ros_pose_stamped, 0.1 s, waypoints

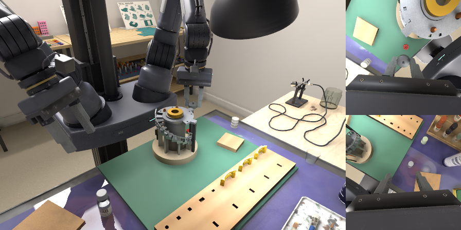R 363 -260 199, 35 25 -91, 57 -82 0, 61. L 313 141 129, 0 0 -100, -79 -62 0, 33. Base. Camera 795 -361 488, -66 56 -51, 65 76 0
right_pose: {position: {x: 0.3626, y: -0.2597, z: 0.1989}, orientation: {x: -0.931, y: -0.292, z: -0.207, w: 0.067}}
right_gripper: {position: 0.0614}
left_pose: {position: {x: 0.3132, y: 0.1411, z: 0.1294}, orientation: {x: -0.899, y: 0.437, z: -0.001, w: 0.001}}
left_gripper: {position: 0.0329}
base: {forward: 0.0000, left: 0.0000, turn_left: 0.000}

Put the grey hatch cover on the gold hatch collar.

right_pose: {position: {x: 0.3627, y: -0.2606, z: 0.1987}, orientation: {x: -0.932, y: -0.291, z: -0.208, w: 0.063}}
left_pose: {position: {x: 0.3286, y: 0.0950, z: 0.1696}, orientation: {x: -0.837, y: 0.547, z: -0.003, w: 0.000}}
left_gripper: {position: 0.0317}
base: {forward: 0.0003, left: -0.0003, turn_left: 0.001}
